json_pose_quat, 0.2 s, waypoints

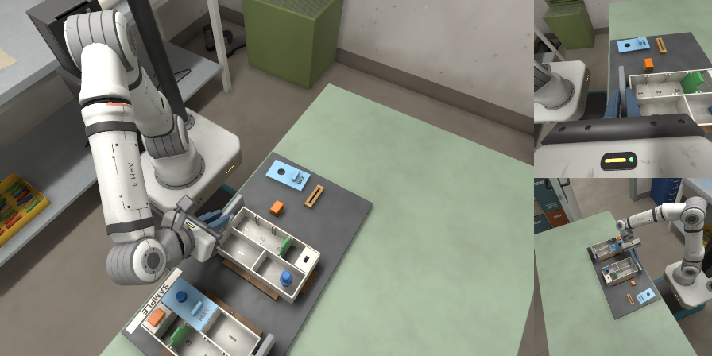R 397 -127 79, -3 78 -62, 100 4 0, 11. Camera 691 -312 722, -36 42 -83, 80 60 -4
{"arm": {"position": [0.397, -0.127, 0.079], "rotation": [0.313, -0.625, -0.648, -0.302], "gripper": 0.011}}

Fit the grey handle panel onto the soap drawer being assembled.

{"arm": {"position": [0.396, -0.127, 0.077], "rotation": [0.312, -0.627, -0.649, -0.298], "gripper": 0.026}}
